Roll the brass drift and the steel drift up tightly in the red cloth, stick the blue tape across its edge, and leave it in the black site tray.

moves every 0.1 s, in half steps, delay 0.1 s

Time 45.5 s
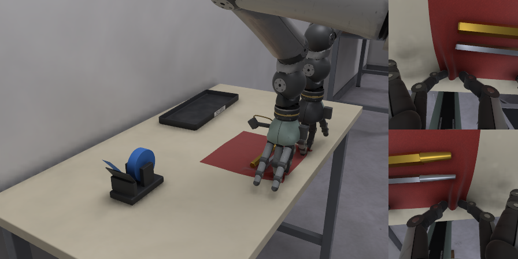C523 R575622500500600500557500582017t500480644i523603629m500516646r477603629e622503535 L551622468500600500557500582019t500520645i523397629m500483647r477398629e514505422

R498502495t500504501m500496501 L503502502t500496500m500504500
Rm500496501 L503502502t500496500m500504500
R500502496t500503500m500496500 L503502502m500504500
R498504495t500504500m500495500 L503502502t500496501m500504501
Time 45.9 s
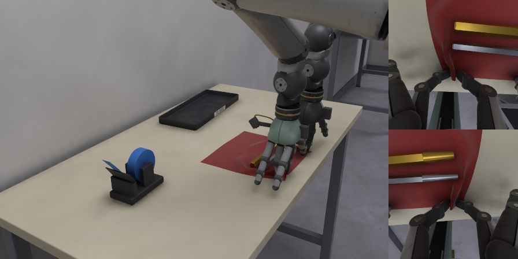C523 R575622500500600500557500582009t500484645i523603629m500511647r477603629e621503534 L551623470500600500557500582009t500515644i523397629m500488646r477398629e514505423

R498504495t500505500m500495500 L503502502m500504501
R498500495m500495500 L502500501t500496500m500504500
R496482500t500504500m500495500 L499484502t500496500m500505500
R494466503t500504500m500495500 L496468503t500495500m500505500
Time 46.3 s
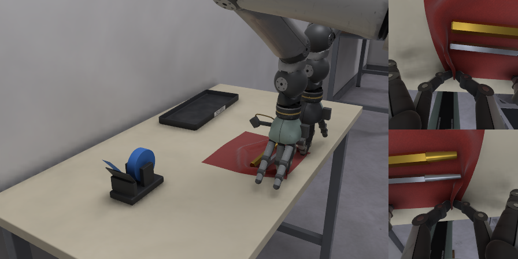C523 R574622499500600500557500582000t500488645i523603629m500506647r477603629e620503534 L552622470500600500557500582001t500511645i523397629m500493647r477398629e515505424

R497470501t500505500m500494499 L497470501t500495500m500506499
Rt500506500 Lt500494500m500507499
Rt500504498m500492497 Lt500495498m500508497
Rt500509496i500497503m500485493r500496503 Lt500491496i500504503m500516493r500503503
